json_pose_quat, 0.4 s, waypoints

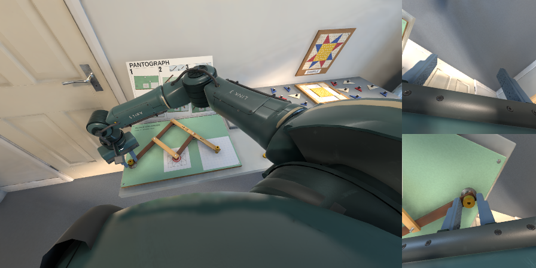R 486 26 49, 0 0 -100, -17 98 0, 28. L 415 379 330, 0 0 -100, 0 100 0, 110. Base. Head -35 49. Camera 94 -44 535, 54 -37 -75, -57 -82 0
{"right": {"position": [0.486, 0.026, 0.049], "rotation": [0.001, -0.088, 0.996, 0.002], "gripper": 0.028}, "left": {"position": [0.415, 0.379, 0.330], "rotation": [0.002, -0.001, 1.000, 0.001], "gripper": 0.110}, "base": [0.000, 0.000, 0.000], "head": [-0.604, 0.851]}

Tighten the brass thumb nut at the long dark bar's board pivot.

{"right": {"gripper": 0.002}}
